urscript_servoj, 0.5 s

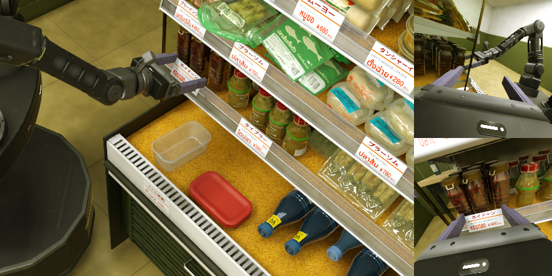R joints -17 16 -8 131 131 31 15, 569 11 264, 69 64 -34, 68 -73 -1, 99. L joints -86 -46 -97 105 19 76 80, 439 219 335, 11 -99 -11, -99 -11 5, 110. Torso joints 312. Camera 568 -1169 1392, 4 65 -76, 100 3 8
servoj([-0.2958, 0.2759, -0.1414, 2.2814, 2.2830, 0.5419, 0.2629]) # right
rq_move(24) # right
servoj([-1.4992, -0.7945, -1.6947, 1.8263, 0.3265, 1.3225, 1.4004]) # left
rq_move(0) # left
set_torso([0.312])

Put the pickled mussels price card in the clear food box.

servoj([-0.2713, 0.2883, -0.1322, 2.2557, 2.1870, 0.5576, 0.3173]) # right
rq_move(33) # right
